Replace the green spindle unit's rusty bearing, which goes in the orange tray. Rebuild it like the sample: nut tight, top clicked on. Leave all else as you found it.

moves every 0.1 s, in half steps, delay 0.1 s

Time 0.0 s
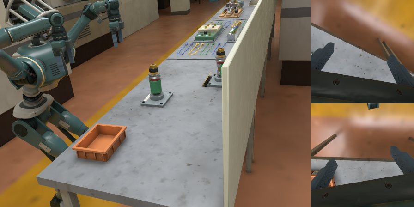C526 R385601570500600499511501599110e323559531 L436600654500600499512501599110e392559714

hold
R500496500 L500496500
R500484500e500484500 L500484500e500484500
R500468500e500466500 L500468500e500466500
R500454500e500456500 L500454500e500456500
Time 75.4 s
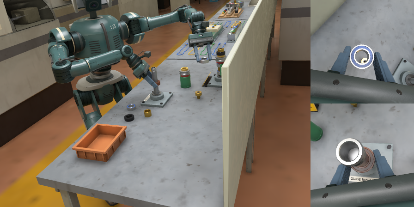C526 R487636580561579493490500401046e389597544 L545611571504579438400500493046e536573679

R500476500
R500450500
R502428501
R502416501
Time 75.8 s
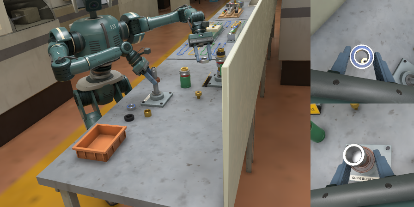C526 R486631580561579493490500401046e390594543 L545611570504579438400500493046e536573679

R501412498501500498500 L497498501
R495420488501502498500 L487496502
R486434472500506500500e479458493 L473490503
R466470442502512504500 L447488504e498488503
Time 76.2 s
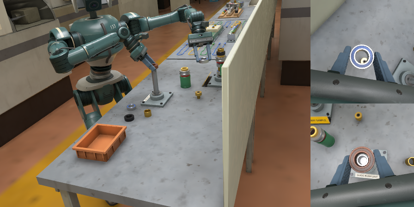C526 R486613579562578493489499401046e390585543 L544610571504579438400500493046e536573680

R451500417502518505500 L423488507e497480505
R443516406502524505500 L405490506
R441526405502528505500 L397496508
R444526404502528505500 L396496510
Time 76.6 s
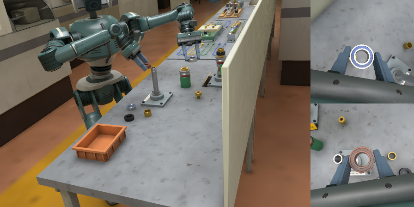C526 R477610563558580486477500403046e379582540 L529608572504579438400500493046e535570681

R444526404501530507500 L393496511
R443528406501532507500 L394496509
R443530406503534506500 L395498507e491472463
R443530406504536505500 L398500509500500500500
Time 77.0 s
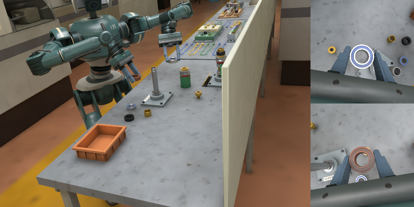C526 R466615543550583475456499410046e367584538 L506607574504579438400500493046e534567677

R444530408502536505500 L408502508
R442532407502534505500 L432506507
R443532406504534505500 L457508503
R446534409504532505500 L481512501
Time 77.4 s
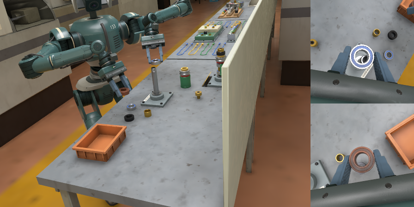C526 R454622523540585465434500425046e358587539 L487608576505579438400500493046e532563668

R445536411502532504500 L495514502
R446536412502528504500 L499510502
R445536414502526504500
R450536419503522502500e490502501
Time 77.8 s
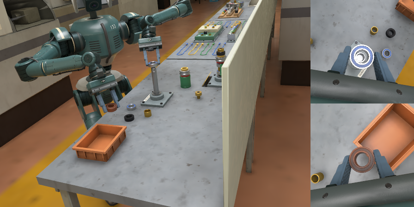C526 R442630503529587460419500442046e353590539 L485611576504579438400500493046e532563666

R456536427502518501500e492506502
R469528450500512500500e497508501
R482520471499508502500 L500500500
R493510489
